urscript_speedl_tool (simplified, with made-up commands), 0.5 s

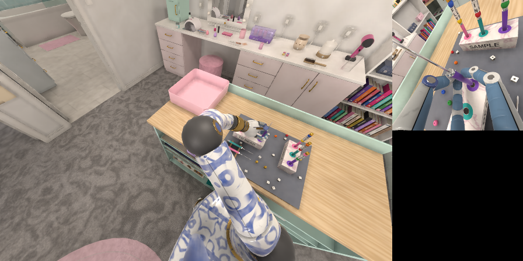R 371 596 389, 87 48 8, -39 79 -46, 3, tips 0 -5 145, 16 6 145, -6 4 145. Base. Camera 715, 0 83 56, 100 0 0

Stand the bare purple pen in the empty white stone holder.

speedl(in_tool([-0.024, 0.053, 0.031, 0.00, 0.00, 0.00]), a=5)
rq_move(240)
set_thumb([0.000, 0.000, 0.000])
set_index([0.001, -0.002, 0.001])
set_middle([0.000, 0.000, 0.000])
set_base([0.000, 0.000, 0.000])
